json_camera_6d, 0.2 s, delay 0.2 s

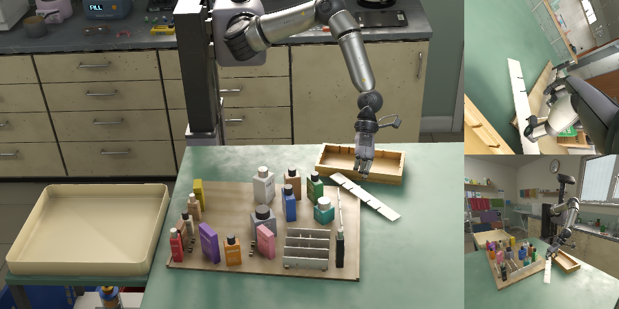R 364 55 1682, -4 86 52, -20 50 -84, 30, tips 13 10 91, 13 68 91, 5 37 62, -8 34 55. Base. Camera 1102, -8 -82 -57
{"arm": {"position": [0.364, 0.055, 1.682], "rotation": [0.978, 0.143, -0.153, -0.205, 0.497, -0.843], "gripper": 0.030, "thumb": [0.013, 0.010, 0.091], "index": [0.013, 0.068, 0.091], "middle": [0.005, 0.037, 0.062], "ring": [-0.008, 0.034, 0.055]}, "base": [0.000, 0.000, 0.000]}

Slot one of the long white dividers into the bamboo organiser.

{"arm": {"position": [0.365, 0.084, 1.676], "rotation": [0.667, 0.460, -0.586, -0.743, 0.352, -0.570], "gripper": 0.031, "thumb": [0.013, 0.010, 0.091], "index": [0.013, 0.068, 0.091], "middle": [0.005, 0.037, 0.063], "ring": [-0.008, 0.034, 0.055]}, "base": [0.000, 0.000, 0.000]}
